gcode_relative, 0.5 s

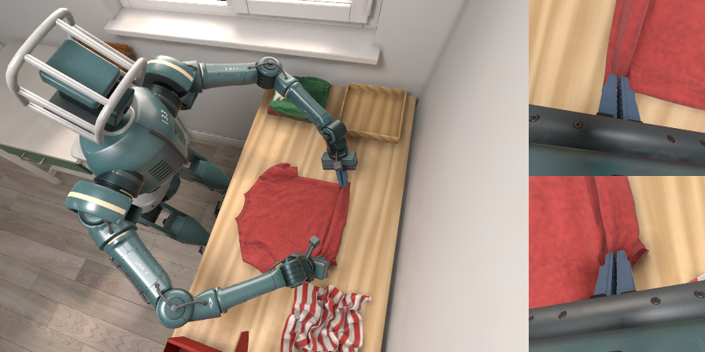R 612 -133 24, 30 41 -86, 95 -7 30, 3. L 628 150 28, 30 -41 -86, -95 -6 -30, 3. Base. Camera 627 -311 1045, -25 37 -89, 94 29 -14

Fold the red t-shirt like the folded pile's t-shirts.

T1 G91 G1 X9.9 Y-1.1 Z3.1 A-0.3 B-7.5 C-1.3 S2.4
T2 G91 G1 X9.1 Y1.3 Z2.6 A0.1 B-7.9 C1.3 S2.8
